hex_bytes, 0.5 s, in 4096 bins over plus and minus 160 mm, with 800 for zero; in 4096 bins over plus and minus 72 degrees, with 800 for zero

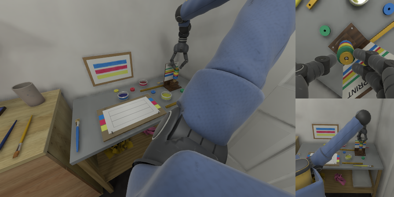R 253 289 829, -1 100 -1, -95 0 33, 29, tips 0 -26 177, 15 25 178, -15 25 178. Base. Head -63 37. Camera 504, 0 61 79, 100 0 0

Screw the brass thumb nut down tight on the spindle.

7EA8158587FC7F932DCF6800800800800800800800800800800800800800800
